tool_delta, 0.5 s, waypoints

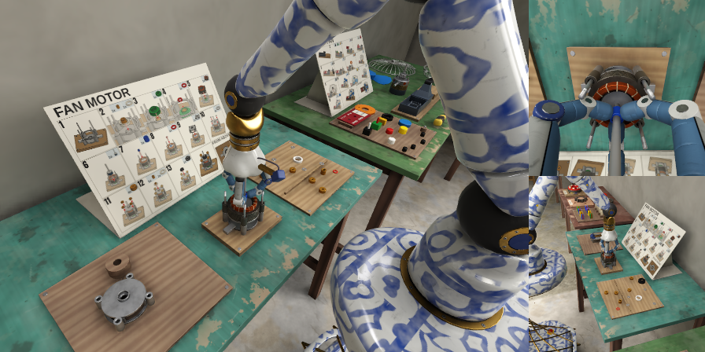R -12 463 503, 2 100 1, -94 3 -34, 10, tips 0 -13 132, 11 6 132, -11 6 132. Base. Camera 542, 5 62 79, 100 -8 0

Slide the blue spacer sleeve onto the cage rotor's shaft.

R500500510500500500490t500503498i495498496m505497497 B500500500
